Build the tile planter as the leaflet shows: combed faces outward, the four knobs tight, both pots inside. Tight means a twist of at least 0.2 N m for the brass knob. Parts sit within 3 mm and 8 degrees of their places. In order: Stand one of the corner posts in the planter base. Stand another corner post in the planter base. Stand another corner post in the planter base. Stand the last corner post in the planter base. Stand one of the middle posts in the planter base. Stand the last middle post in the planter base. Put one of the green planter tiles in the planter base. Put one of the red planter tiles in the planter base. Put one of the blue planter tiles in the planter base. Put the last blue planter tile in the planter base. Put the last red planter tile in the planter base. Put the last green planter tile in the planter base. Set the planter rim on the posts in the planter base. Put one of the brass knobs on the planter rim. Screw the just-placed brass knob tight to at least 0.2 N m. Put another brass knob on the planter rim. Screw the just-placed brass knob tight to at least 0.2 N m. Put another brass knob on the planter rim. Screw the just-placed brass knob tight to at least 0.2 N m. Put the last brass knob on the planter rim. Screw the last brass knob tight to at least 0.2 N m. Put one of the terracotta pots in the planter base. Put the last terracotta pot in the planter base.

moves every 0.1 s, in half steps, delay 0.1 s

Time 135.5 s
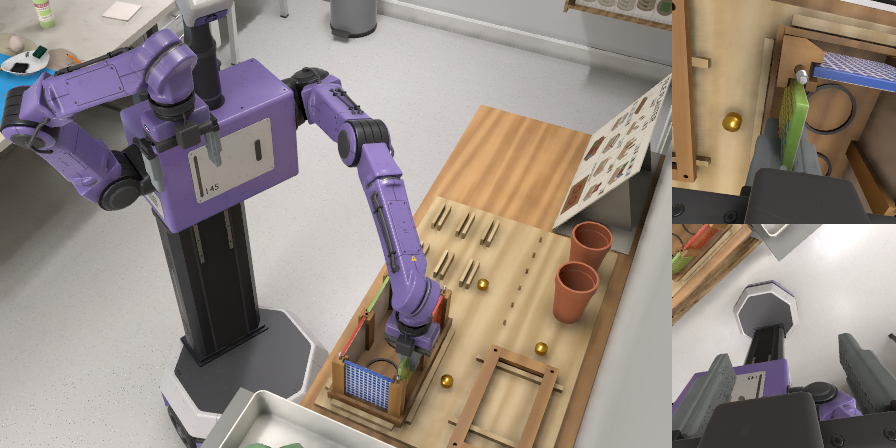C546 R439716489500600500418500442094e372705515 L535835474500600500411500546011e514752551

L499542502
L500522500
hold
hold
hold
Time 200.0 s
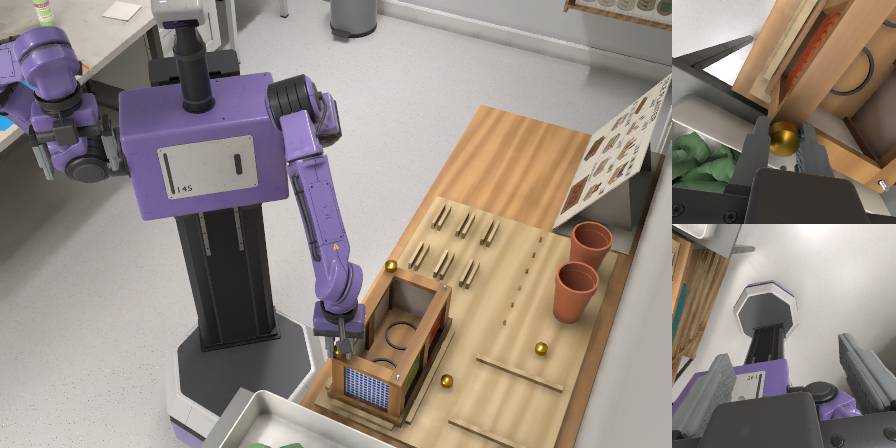C546 R395716493500600500402500480094e344705544 L501823475500600500599500490026e481718539

L500500500500598500500
L500500500500638500500
L499500502500654500500
L499500502502658501500
L499500502502660501500e579498508
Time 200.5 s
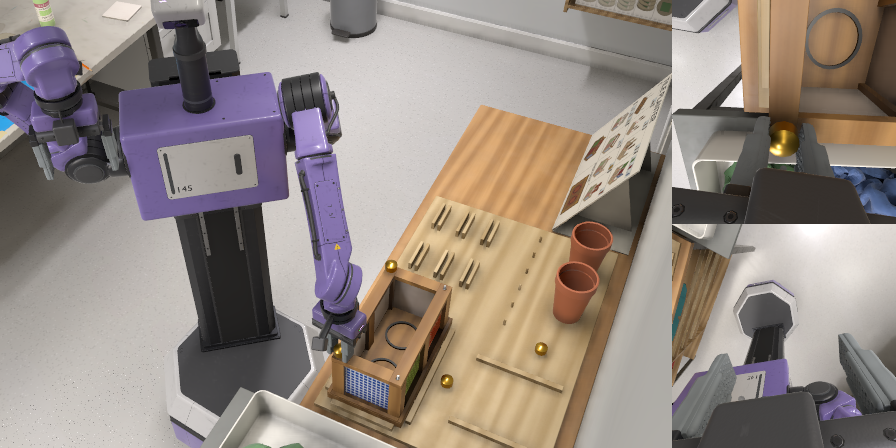C546 R395716493500600500402500480094e344705544 L501823475501600500582500443026e488717540

L499500502502660501500
L499500502500662503500
L499500502500662503500
L499500502502662501500
L499500502502660501500e582522508
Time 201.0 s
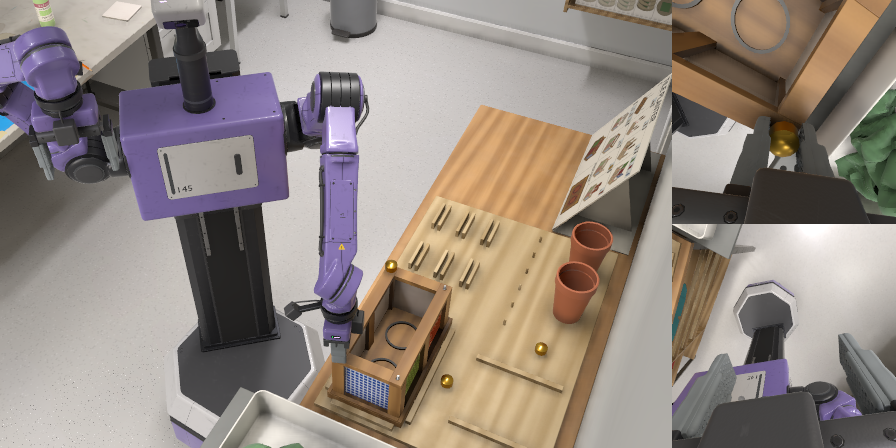C546 R395716493500600500402500480094e344705544 L501824475500600500475500403026e503717541

L499500502502660501500
L499500502502660501500
L499500502500662500500
L499500502500662500500e573542509
L500500503500662500500
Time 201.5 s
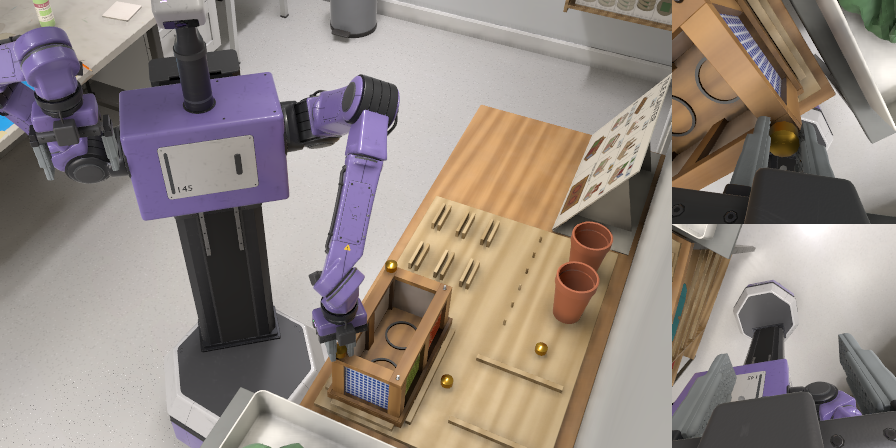C546 R395716493500600500402500480094e344705544 L501824475500600500402500480026e518722542

L500500503500660500500
L500500503500660500500e560550506
L500500503500660500500
L499500502500662500500
L499500502500662500500e546552504
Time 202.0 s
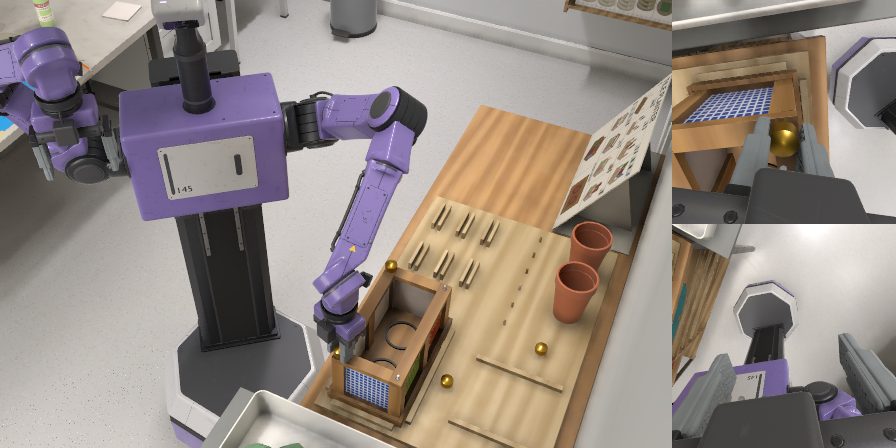C546 R395716493500600500402500480094e344705544 L501824475500600500438500579026e530731544

L500500500500662500500
L500500500500660500500
L500500500500660500500e534550502
L502500501500660500500
L502500501500652500500
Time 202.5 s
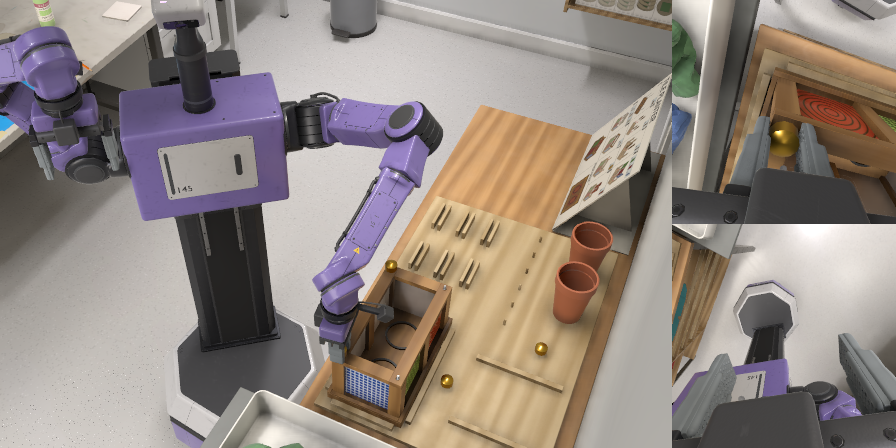C546 R395716493500600500402500480094e344705544 L501824475500600500543500590026e538740544

L502500501500612500500
L502500501500564500500
hold
hold
hold
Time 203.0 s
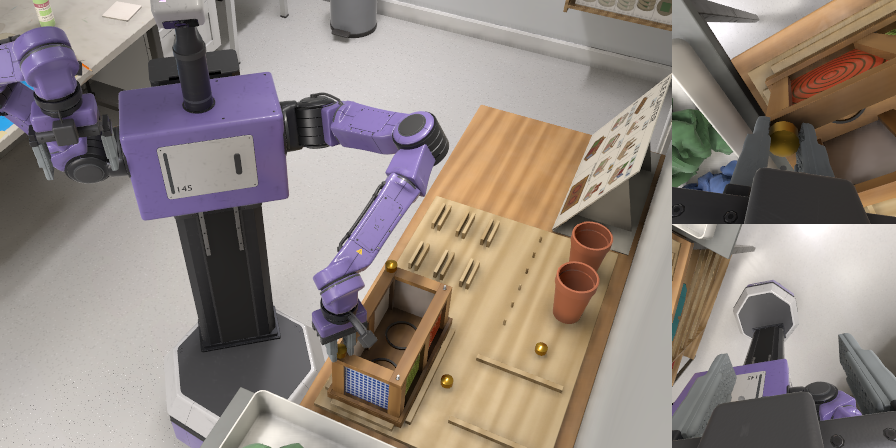C546 R395716493500600500402500480094e344705544 L501824475500600500591500541026e542746545

hold
L500500500500456500518e496494499
L500500500500412500500
L499498502500376500500
L499498502500362500500e478462498
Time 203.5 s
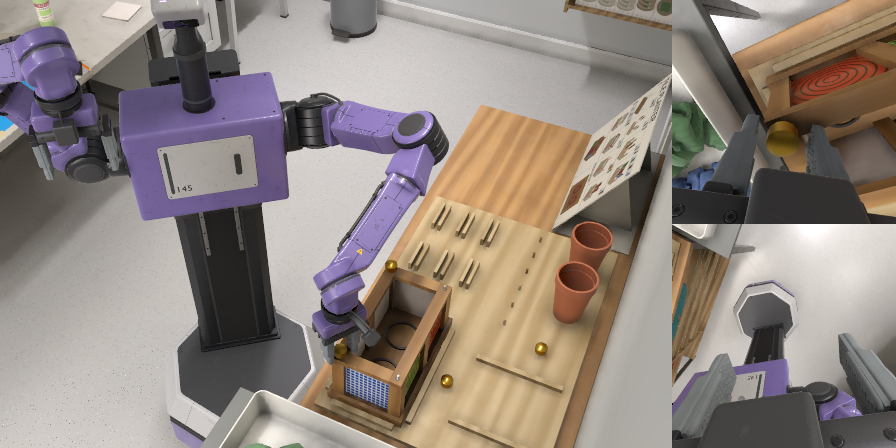C546 R395716493500600500402500480094e344705544 L501824475500600500583500556044e541745544

L499498502500356500500
L500498500500354500500
L501498498500354500500e468458497
L501498498500354500500
L500498500500354500500
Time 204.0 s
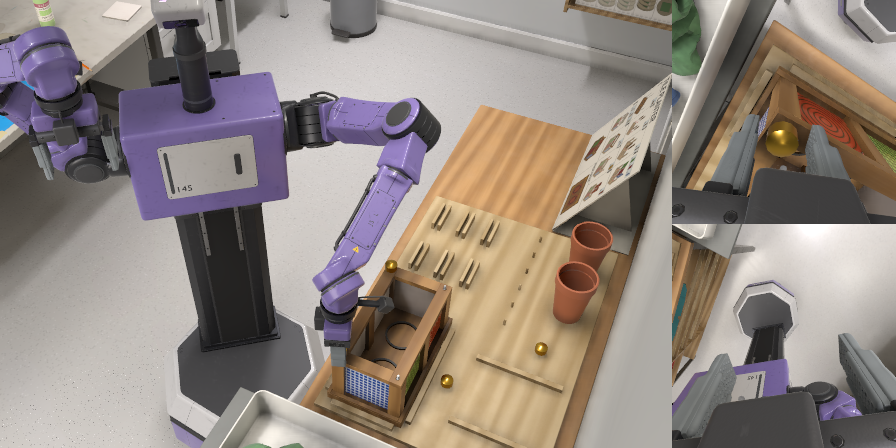C546 R395716493500600500402500480094e344705544 L501824475500600500500500600044e536737544

L500498500500354500500e459456497
L500498500500354500500
L500498500500354500500
L502498501500354500500
L502498501500354500500e447462495
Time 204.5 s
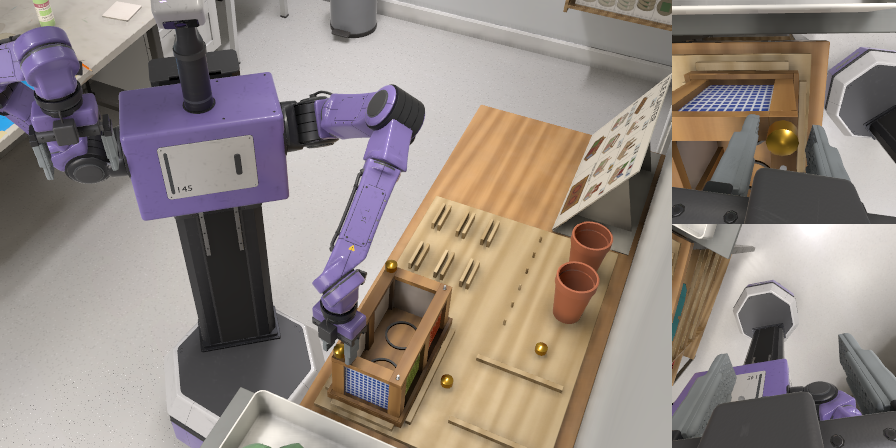C546 R395716493500600500402500480094e344705544 L501823475500600500416500554044e527728543

L500498500500354500500
L500500500500354500500
L501500498500354500500
L501498498500356500500e435474493
L500498500500356500500
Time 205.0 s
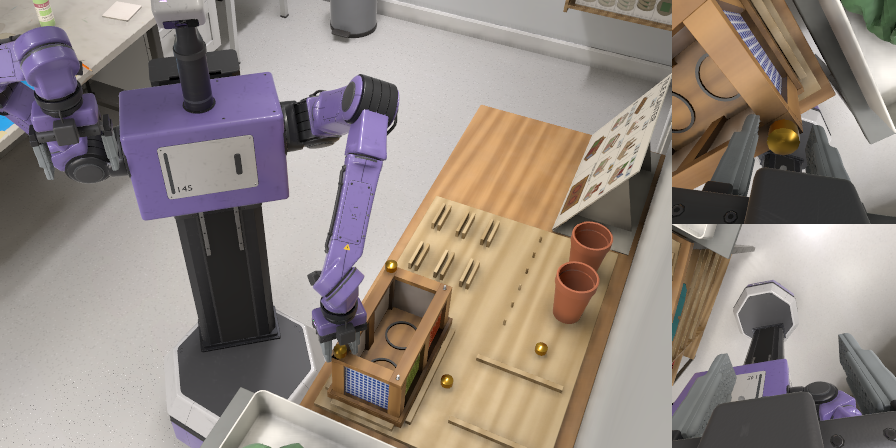C546 R395716493500600500402500480094e344705544 L501823475500600500410500457044e515721542

L500498500500370500460
L500500500498448499460
L502500501500540500460e523506503
L502500501500612500490
L502500501500646500490
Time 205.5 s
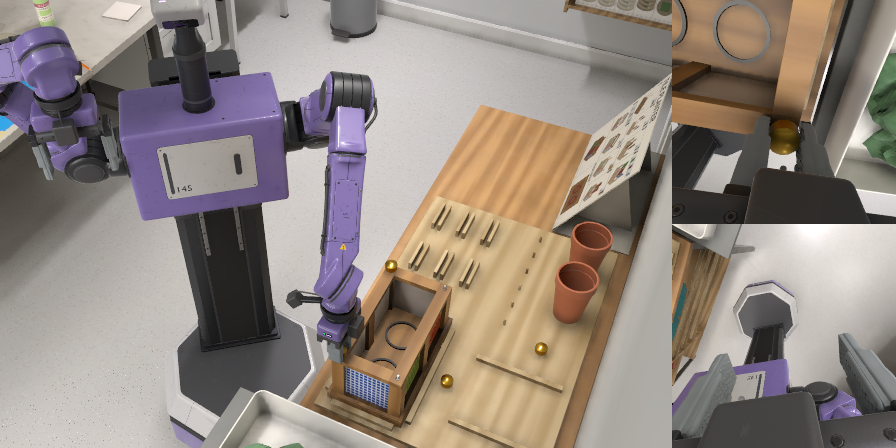C546 R395716493500600500402500480094e344705544 L501823475500600500450500413026e507718541

L502500501500658500490e576532508
L500500500500660500500
L500500500500660500500
L500500500500660500500
L500500500502662501500e567548506
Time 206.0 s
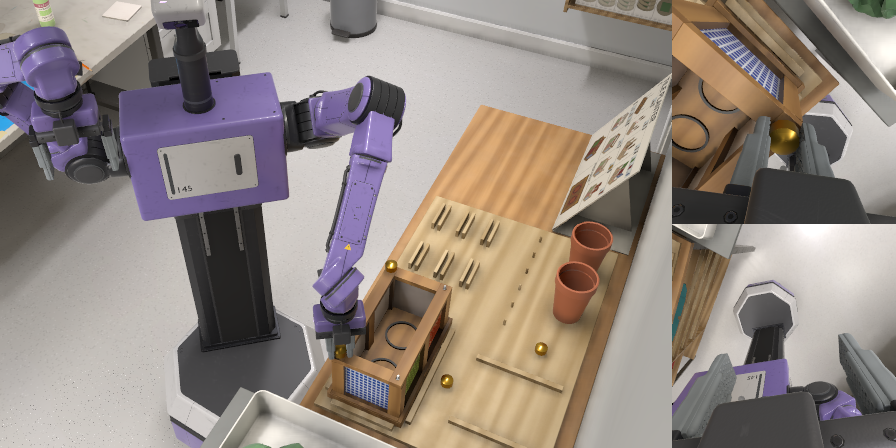C546 R395716493500600500402500480094e344705544 L501823475500600500400500500026e521723543

L500500500502662501500
L500500500502660501500
L500500500499660502500e552552506
L500500500500660503500
L500500500500662503500e545554506
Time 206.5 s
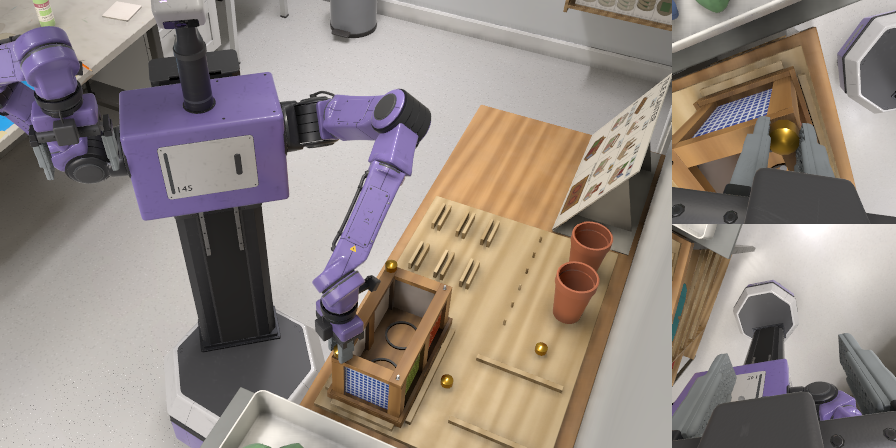C546 R395716493500600500402500480094e344705544 L501823475501600500446500584026e532732544

L499500502500662500500
L499500502500662500500e534552502
L499500502500662500500
L499500502500662500500
L499500502500660500500
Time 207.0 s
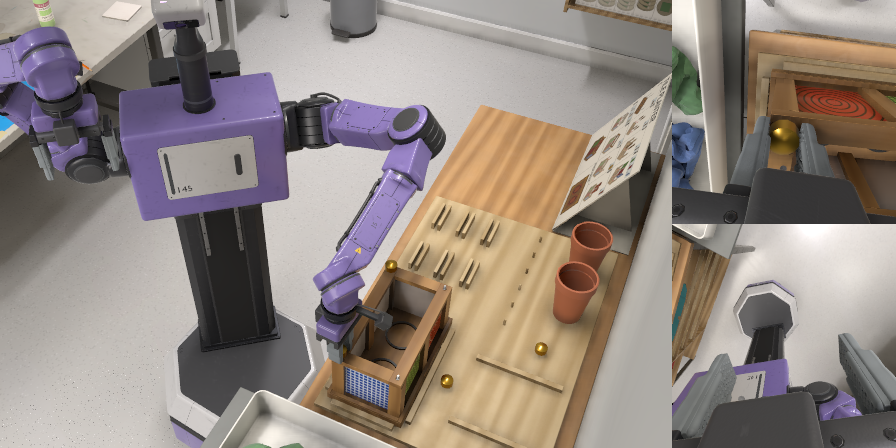C546 R395716493500600500402500480094e344705544 L501823475500600500561500579026e540742544

L499500502500660500500e522546502
L500500503500662500500
L500500503500662500500
L500500503500662500500
L500500503500656500500e513538503
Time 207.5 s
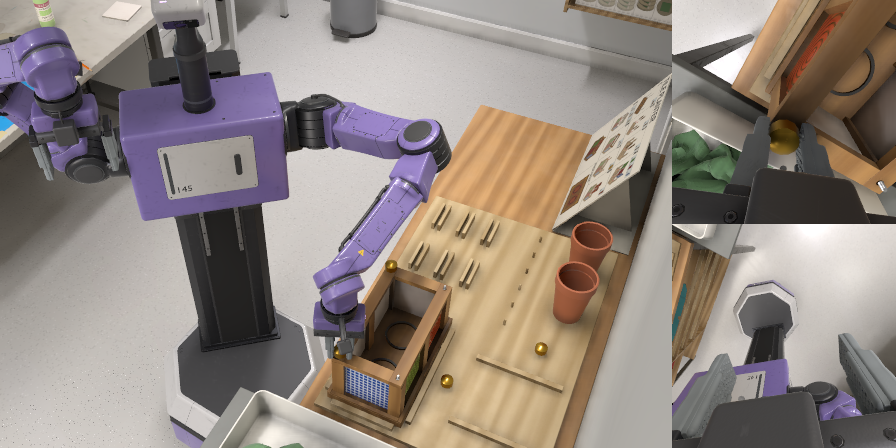C546 R395716493500600500402500480094e344705544 L501823475500600500598500481026e544751545

L502500501500628500500
L499500502500596500500e510542500
L497500503500572500500e513584497
L496500502500560500500e508634499
L499498502500554500500e497668497
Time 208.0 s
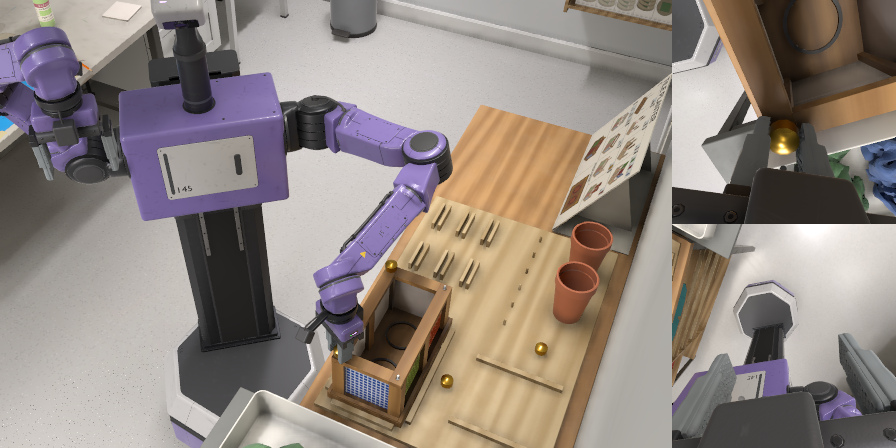C546 R395716493500600500402500480094e344705544 L500823475500600500551500414026e546759545

L500498500500550503500e478670495
L503500500499536502500e476632501
hold
hold
L504500498
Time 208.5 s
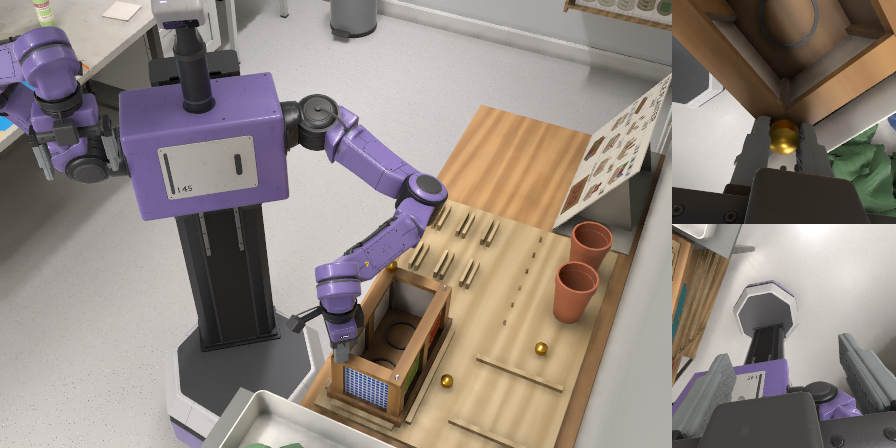C546 R395716493500600500402500480094e344705544 L500823475500600500522500402026e544787544

hold
hold
L500500500500500500500
hold
hold
hold
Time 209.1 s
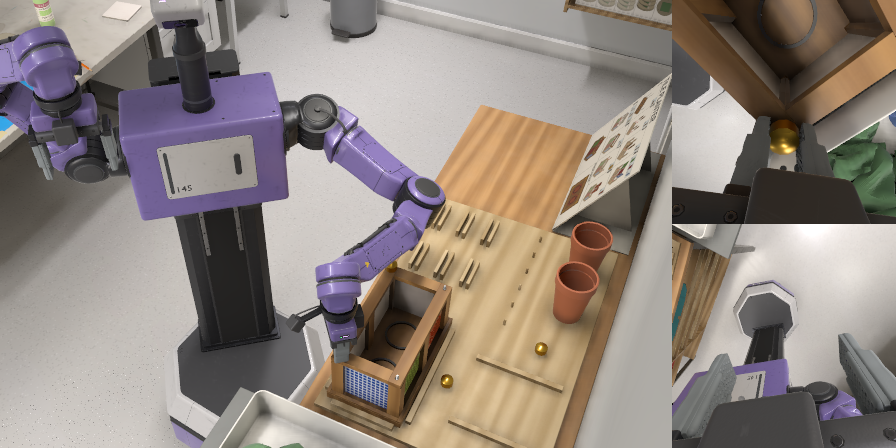C546 R395716493500600500402500480094e344705544 L500823475500600500521500402026e543788544

hold
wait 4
L503500500500450500518
L504500498500400500500e509476502
L504500498500360500500
L503500500500346500500e512468505
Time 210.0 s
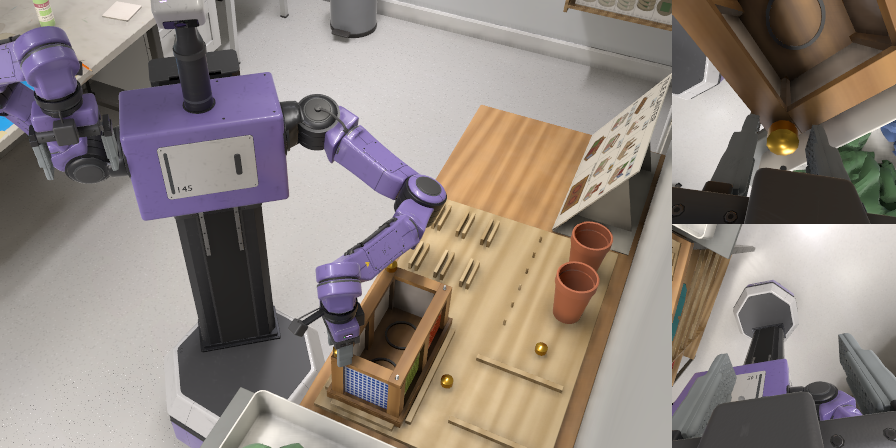C546 R395716493500600500402500480094e344705544 L500824475500600500540500409044e544786544

L500500500500340500500
L499500502500340500500e509468502
L500498500500338500500
L502498501500338500500e507470504
L500498500500338500500
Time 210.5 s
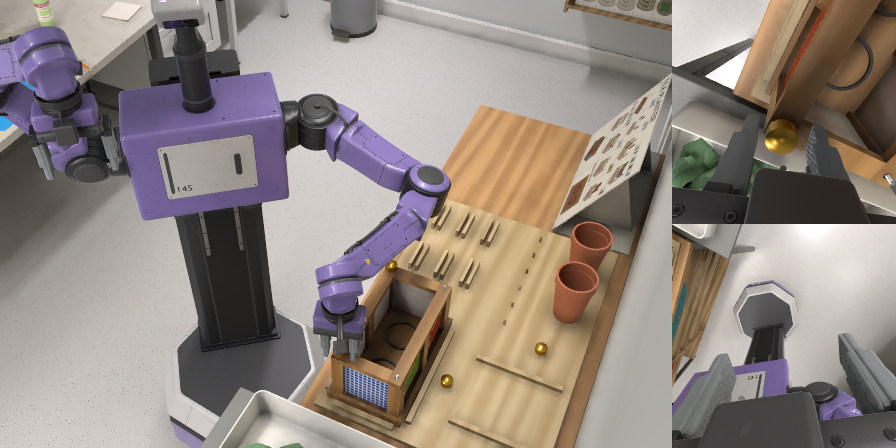C546 R395716493500600500402500480094e344705543 L501824475500600500600500493044e546779545

L500500500500338500500e504472501
L500500500500338500500
L500500500500338500500e501472498
L500498500500340500500
L502500501500340500500e500470500
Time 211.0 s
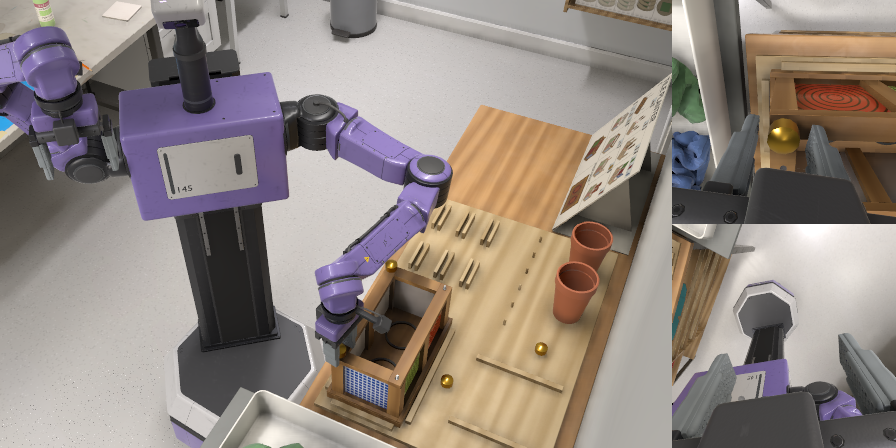C546 R395716493500600500402500480094e344705544 L501824475500600500550500586044e547773545

L502500501500338500500
L500500500500338500500e498470499
L500498500500338500500
L500498500500338500500e499470502
L500498500500338500500
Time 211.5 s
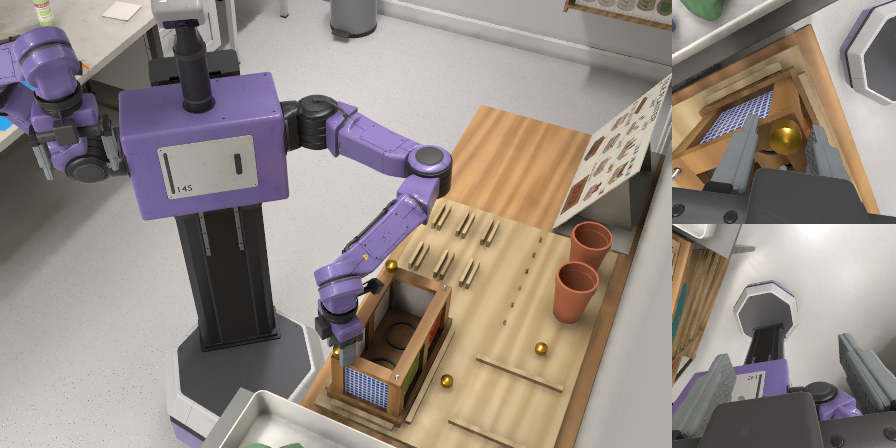C546 R395716493500600500402500480094e344705543 L501824475501600500445500584044e547767545

L500500500500338500500e497472500
L500500500500340500500
L500500500499340502500e496472499
L500500500499340502500
L500498500499354502460e496472502
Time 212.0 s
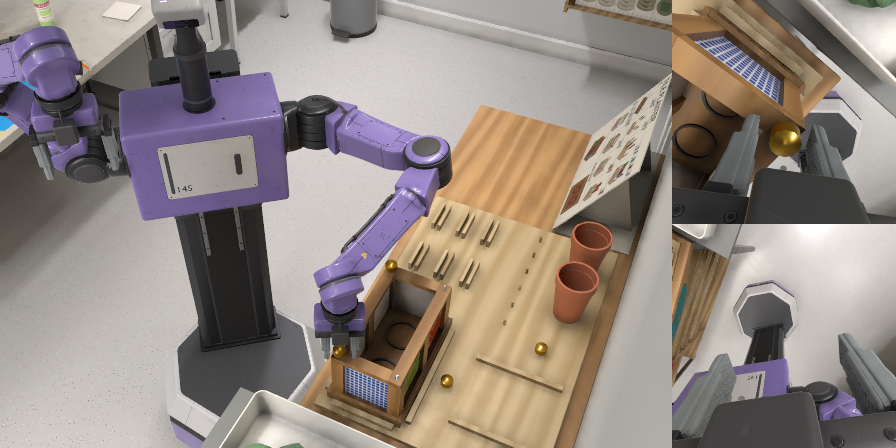C546 R395716493500600500402500480094e344705544 L501824475501600500401501488044e546760545

L500498500500436500460
L502500501500532500474
L502500501500608500500e506522502
L502500501500644500500e506532499
L502500501500658500500
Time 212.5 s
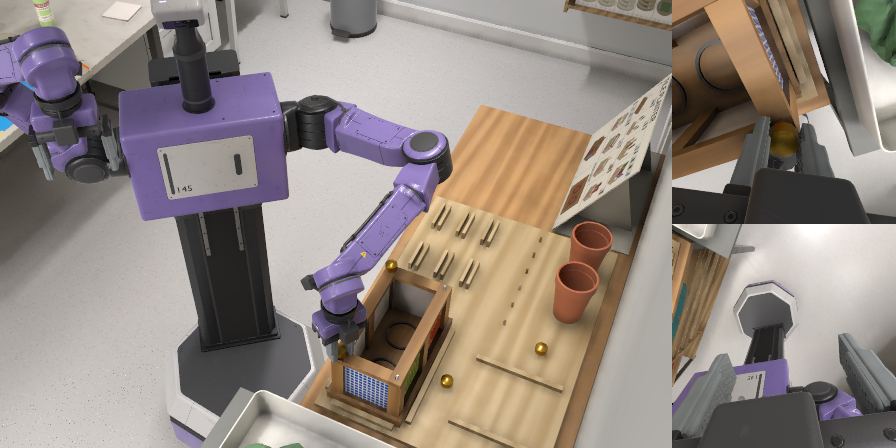C546 R395716493500600500402500480094e344705544 L501824475500600500413500450026e546758545

L502500501500660500500e504538498
L503500503500662500500
L504500501500662500500e504536501
L504500501500662500500
L504500501500662500500e503536500
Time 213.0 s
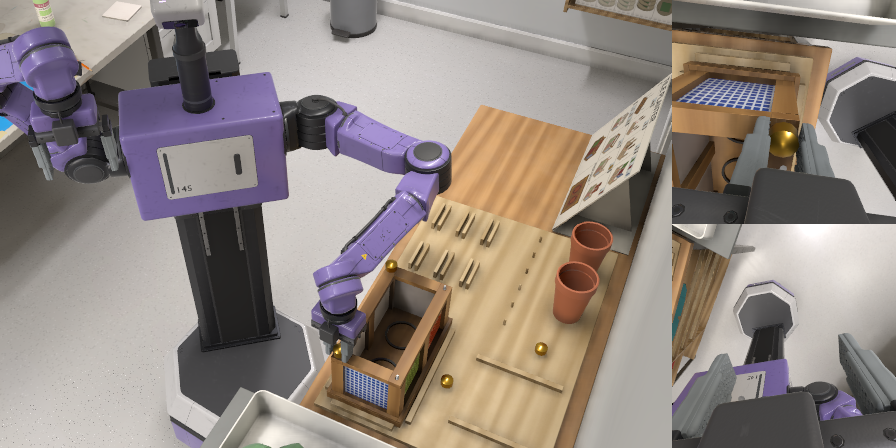C546 R395716493500600500402500480094e344705544 L500824475500600500421500561026e547765545

L506500499500662500500
L507500501500662500500e500534500
L506500499500662500500
L507500498498662499500e500534503
L507500498498662499500
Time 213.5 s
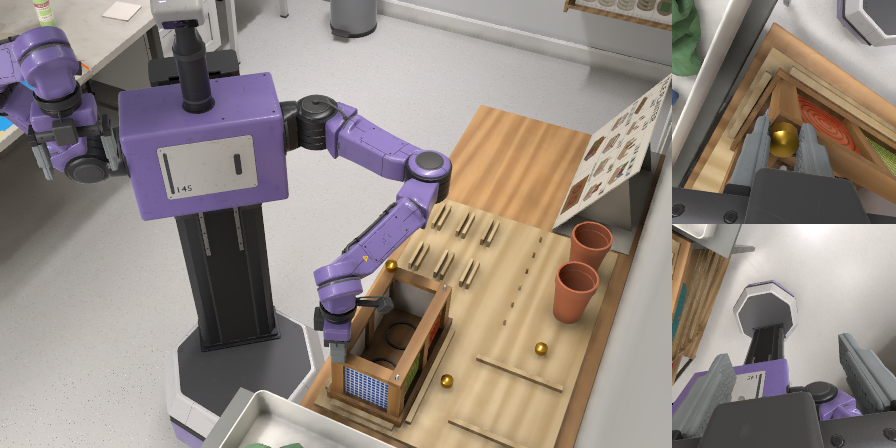C546 R395716493500600500402500480094e344705544 L500824475499600501520500598026e547771545

L507500498498662499500e497536500
L505500497498662499500
L505500497500662500500e496538502
L505500497500662500500
L504500495499662502500e493536499
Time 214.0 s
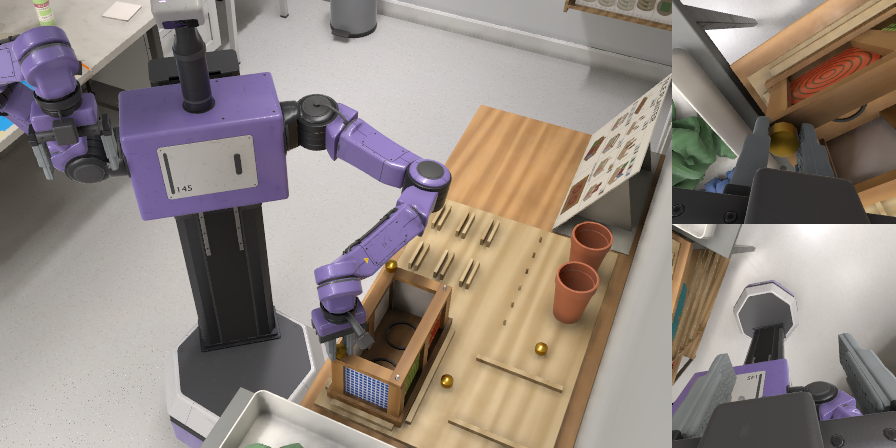C546 R395716494500600500402500480094e344705544 L500824475500600501593500536026e546777545

L503500497499662502500
L503500497499662502500e490540500
L503500497499662502500
L501500496499654502500e487544500
L500500497499614502500
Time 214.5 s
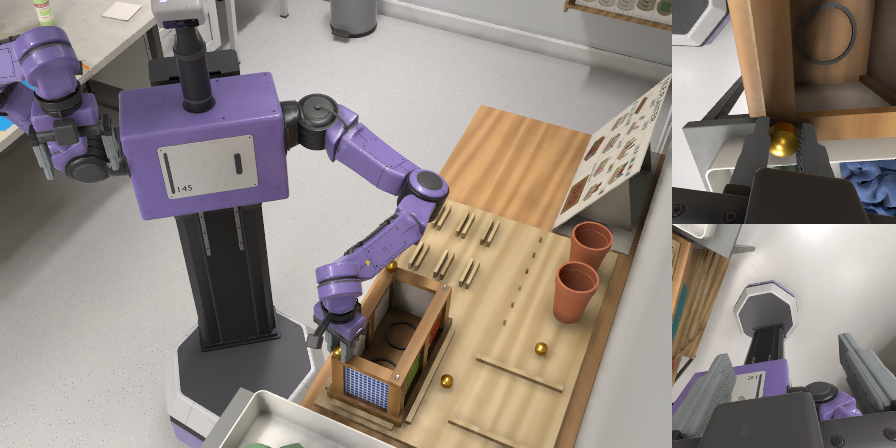C546 R395716493500600500402500480094e344705543 L501824475500600501566500425026e545784545

hold
hold
L500498500500510500500
hold
hold
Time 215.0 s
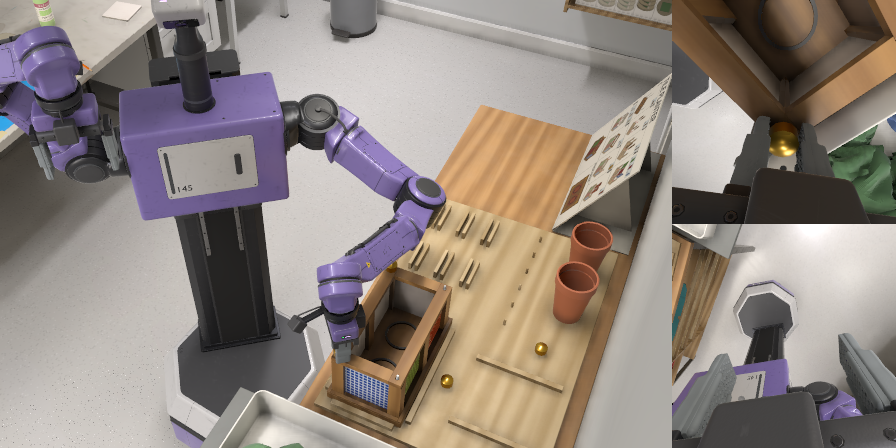C546 R395716493500600500402500480094e344705543 L501824475500600500522500402026e543788544

L498498499500450500518
L498498499500400500500e507478501
L500500500500360500500
L500500500500346500500e508468499
L500500500500342500500
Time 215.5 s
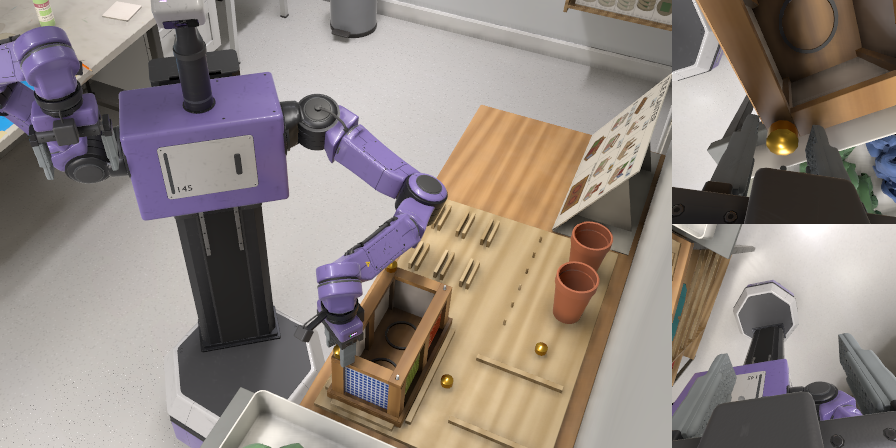C546 R395716493500600500402500480094e344705543 L501824475500600500558500419044e544785544

L500500500500340500500e509468502
L502500501500338500500
L500500500500338500500e507470504
L500498500500338500500
L500498500500340500500e504470501
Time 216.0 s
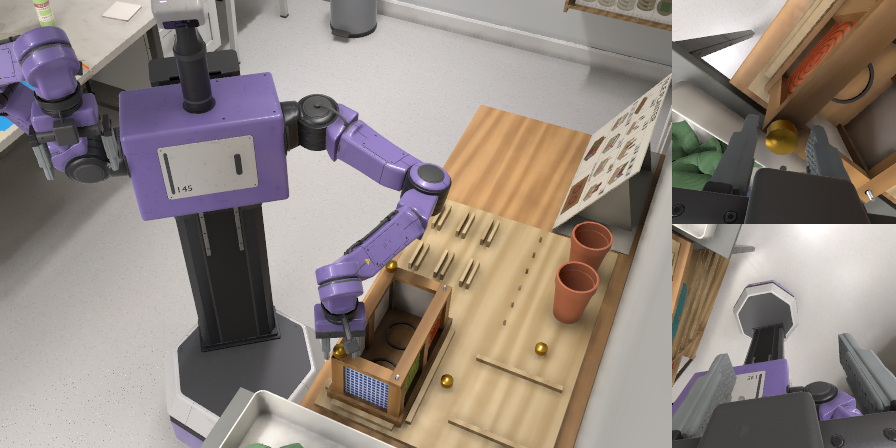C546 R395716493500600500402500480094e344705544 L501824475500600500599500515044e546778545

L500498500500338500500
L500500500500338500500e501470498
L500500500500338500500
L500500500500338500500e501472498
L500500500500338500500
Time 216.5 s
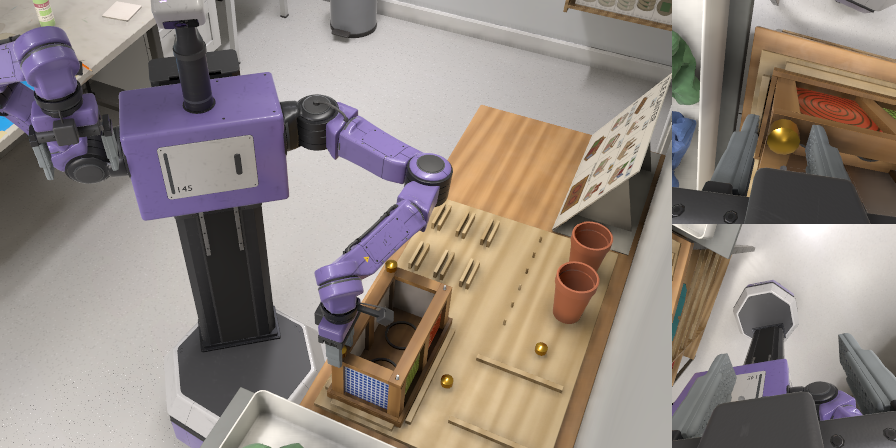C546 R395716493500600500402500480094e344705543 L501824475500600500541500591044e547772545

L500500500500340500500e498470499
L500498500500340500500
L500498500500338500500e500472503
L500498500500338500500
L500500500500338500500e497472500
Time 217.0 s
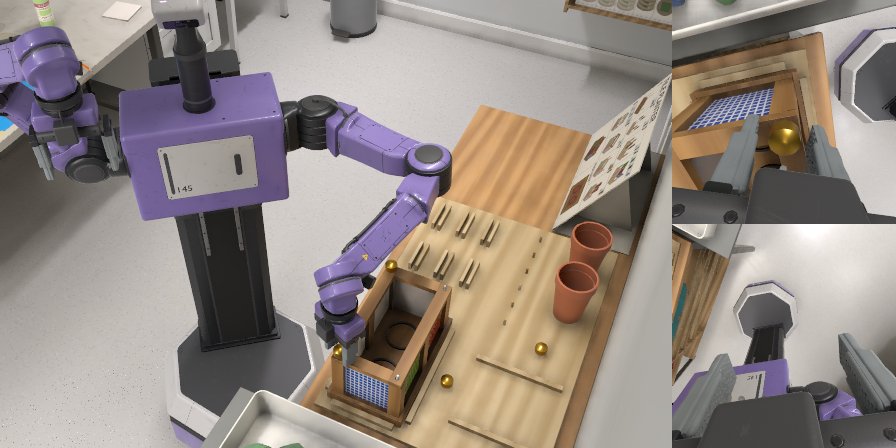C546 R395716493500600500402500480094e344705544 L501824475500600500436500577044e547765545

L502500501500338500500
L500500500500338500500e497470503
L500500500499338502500
L500500500500356500460
L500498500500438500460e499488502
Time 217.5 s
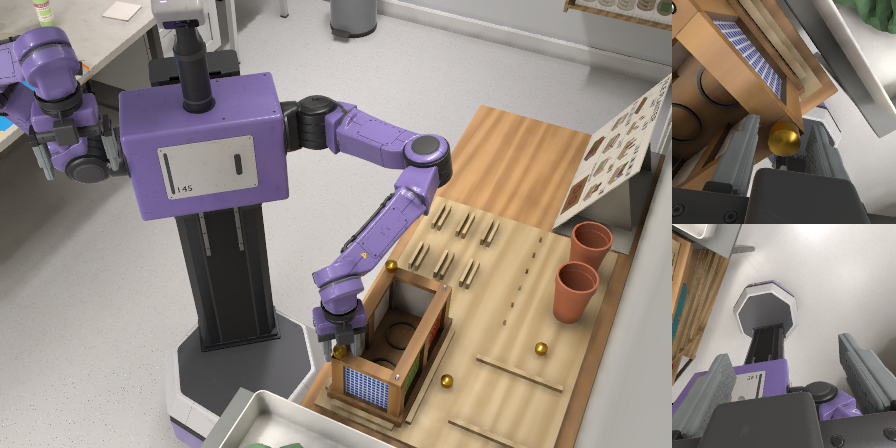C546 R395716493500600500402500480094e344705544 L501824475500600500406500466044e546759545

L500498500500534500460
L502498501500608500500e506528499
L502498501500644500500
L502498501500656500500e506538499
L502498501500660500500
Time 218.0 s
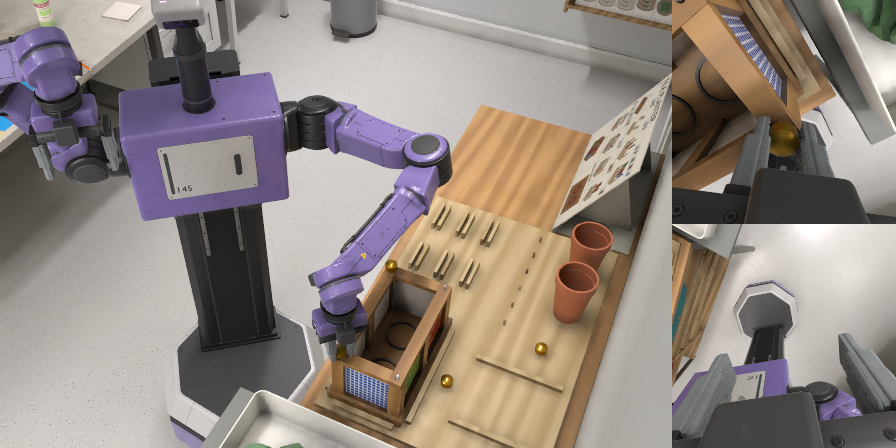C546 R395716493500600500402500480094e344705544 L501824475500600500405500468026e546760545

L502498501500662500500
L502498501500662500500e503532500
L502498501500662500500
L504498501500662500500e503534500
L504498501500660500500
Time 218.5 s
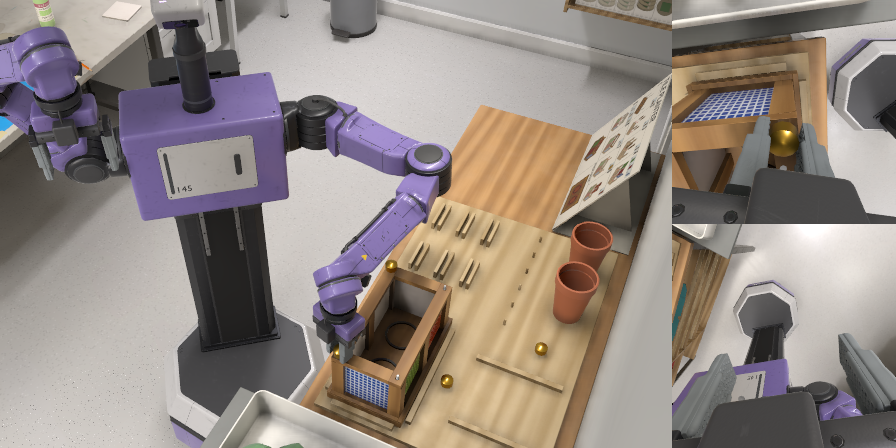C546 R395716493500600500402500480094e344705544 L500824475500600500437500578026e547766545

L504498501500660500500e498536499
L504498501500662500500
L506498499500662500500e497532497
L504498498500662500500
L504498498498662499500e497532500
